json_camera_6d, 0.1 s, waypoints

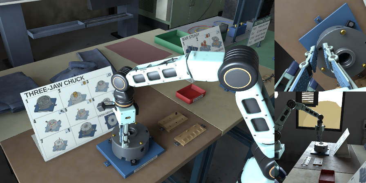R -52 193 940, -3 84 54, -32 -52 79, 18. Camera 805, 3 -83 -55
{"arm": {"position": [-0.052, 0.193, 0.940], "rotation": [-0.948, 0.149, -0.280, -0.316, -0.523, 0.792], "gripper": 0.018}}

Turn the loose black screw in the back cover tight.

{"arm": {"position": [-0.052, 0.192, 0.939], "rotation": [-0.815, 0.299, -0.497, -0.579, -0.454, 0.677], "gripper": 0.018}}
